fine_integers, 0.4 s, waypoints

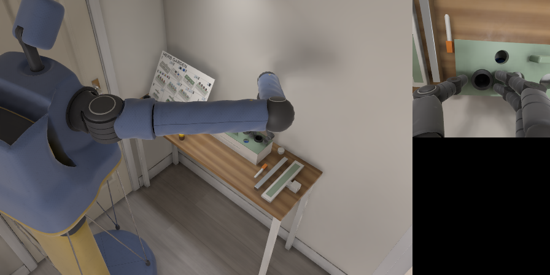R 730 -574 113, 1 1 -100, 28 96 1, 56, tips 0 -40 176, 15 38 178, -15 38 178. Base. Camera -536 -935 1441, 61 32 -72, 47 -88 0
73003,-57360,11293,4398,30968,115,5610,0,-4032,17629,1517,3833,17789,-1517,3823,17791,0,0,0

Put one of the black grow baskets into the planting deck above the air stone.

72872,-56931,12868,4736,30938,127,5458,0,-4016,17644,1517,3854,17803,-1517,3800,17792,-17,27,0
